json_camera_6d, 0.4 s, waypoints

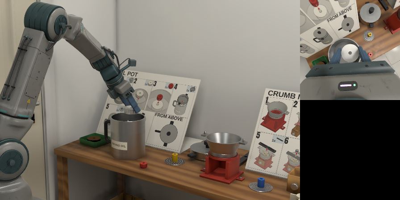R -64 28 1697, 46 76 46, 50 20 -84, 54. Camera 618, 1 -97 -24
{"arm": {"position": [-0.064, 0.028, 1.697], "rotation": [0.731, -0.617, 0.290, 0.504, 0.203, -0.839], "gripper": 0.054}}

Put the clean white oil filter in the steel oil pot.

{"arm": {"position": [-0.079, 0.045, 1.721], "rotation": [0.712, -0.625, 0.321, 0.542, 0.197, -0.817], "gripper": 0.044}}
